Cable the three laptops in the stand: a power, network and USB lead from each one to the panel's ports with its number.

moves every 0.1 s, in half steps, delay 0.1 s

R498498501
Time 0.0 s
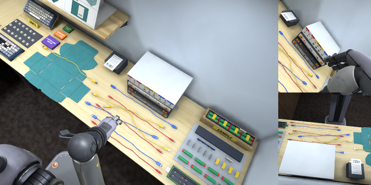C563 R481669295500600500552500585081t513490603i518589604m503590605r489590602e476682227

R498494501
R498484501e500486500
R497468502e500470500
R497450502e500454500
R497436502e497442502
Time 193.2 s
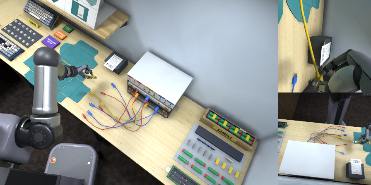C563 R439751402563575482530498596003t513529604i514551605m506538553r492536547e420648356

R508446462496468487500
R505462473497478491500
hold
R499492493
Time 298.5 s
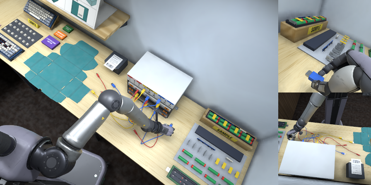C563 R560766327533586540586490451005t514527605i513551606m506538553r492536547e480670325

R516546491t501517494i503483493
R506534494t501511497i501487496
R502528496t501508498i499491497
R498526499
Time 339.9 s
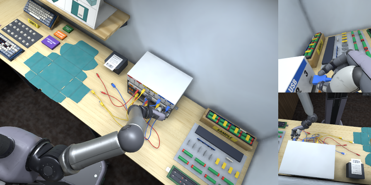C563 R551735345560543568570514430000t504532602i514551606m506538553r492536547e502658287

R504500518509500509500t513534481
R503500515510500515500
R503500515512500516500
R502500517514500517500
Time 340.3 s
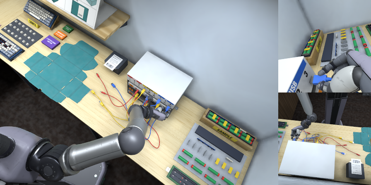C563 R551735345558544569568521430000t503533602i514551606m506538553r492536547e503658285

R502500517514500517500
R501498519509500512500
R503500520505500507500
R502500522503500504500
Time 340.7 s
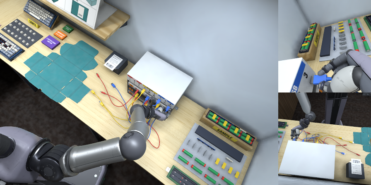C563 R551735345555544571565531430000t502533602i514551606m506538553r492536547e503658281

hold
hold
hold
R499500522502498501500t516535477i509457469
R496500523t517538474i510455465
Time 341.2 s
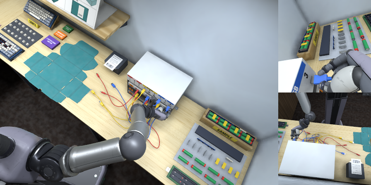C563 R551735345555544571564532430000t501534601i514551606m506538553r492536547e503658281

R497500526t518538473i510454464
R496502528502498501500
R498502529t517535475i510452463
R502502529502498501500
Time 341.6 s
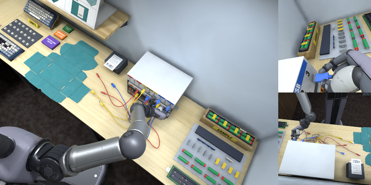C563 R551735346556544571563532430000t501539599i514556607m506538553r492536548e503658282

R504502530
R503502531502498501500
R505500532t518530478
R505500532
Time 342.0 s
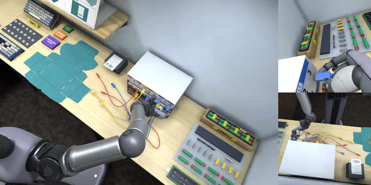C563 R551735347556544570563533429000t500542598i514558606m506538553r492536548e503658283

hold
R504500530
hold
hold
R502498529
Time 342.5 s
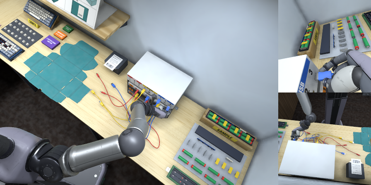C563 R551735348556544570562533429000t500542598i514558606m505538553r492536548e503658284

hold
R500496530
hold
R499494531
hold
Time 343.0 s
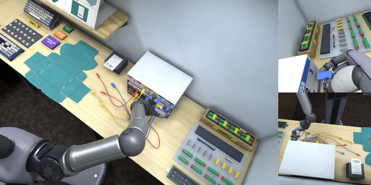C563 R551735348556544570562533429000t500543597i514559606m505538553r492536549e503658284

R499494531
hold
hold
hold
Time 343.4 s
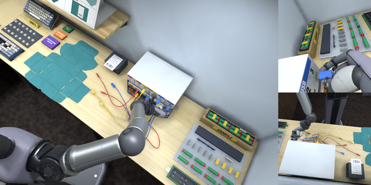C563 R551734348556545570562533429000t501544597i514560606m505538553r492536548e503658285

hold
R501496530503500499500
R501496530503506499500
R503496531503510499500
